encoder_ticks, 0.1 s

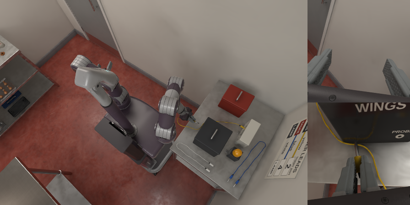R joints -21 35 60 94 -89 42 14, 309 -252 93, 13 -67 -73, -98 -18 0, 12. L joints 102 2 49 128 -71 -75 -161, 204 490 355, 82 50 -26, 56 -78 28, 94. Torso joints 865. Base. Camera -132 -384 1451, 26 32 -91, 61 -78 -10
1805,2446,2734,3116,1032,2528,2202,12,3210,2066,2601,3505,1238,1198,212,94,865,0,0,2048

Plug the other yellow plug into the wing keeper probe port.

1788,2433,2780,3142,1068,2510,2279,0,3210,2066,2601,3505,1238,1199,212,94,865,0,0,2048
